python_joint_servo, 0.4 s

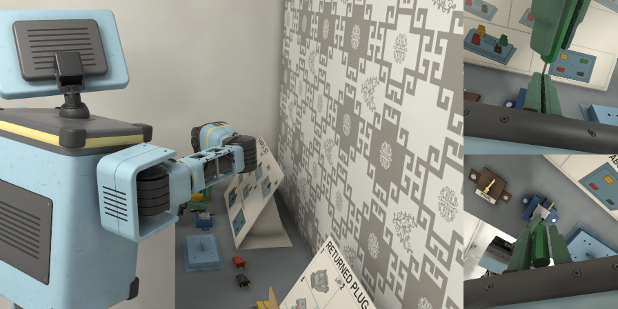R joints 101 11 -97 73 -89 83 -117, 523 -34 134, -1 -1 -100, -3 -100 1, 26. L joints 25 6 -29 95 -128 32 -40, 519 -30 73, 63 -75 -20, -77 -64 0, 3. Torso joints 499. Base. Camera -632 -897 812, 79 51 -35, 55 -84 1
right.servo_j([1.759, 0.191, -1.693, 1.266, -1.551, 1.452, -2.036])
right.gripper.move(0.026)
left.servo_j([0.434, 0.107, -0.500, 1.657, -2.242, 0.556, -0.691])
left.gripper.move(0.003)
torso.move(0.499)
base.move(0.000, 0.000, 0.000)

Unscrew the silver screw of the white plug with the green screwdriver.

right.servo_j([1.760, 0.191, -1.697, 1.264, -1.549, 1.445, -1.132])
left.servo_j([0.433, 0.107, -0.501, 1.655, -2.240, 0.554, -0.693])
left.gripper.move(0.006)
